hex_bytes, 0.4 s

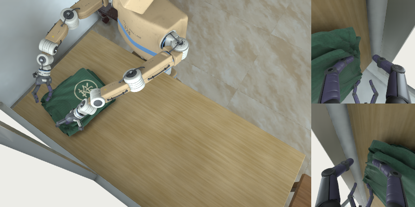R -641 1240 554, -20 64 -74, 50 72 48, 47, tips 0 -32 146, 0 31 147. L -502 1241 408, -74 64 -17, -51 -71 -48, 47, tips 0 32 146, 0 -32 147. Base. Camera 2117, 1 92 39, 100 -1 0

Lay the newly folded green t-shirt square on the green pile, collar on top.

8187A88588B08087B1A1680080080080080080081E85884874B7F98519FD800800800800800800800800800
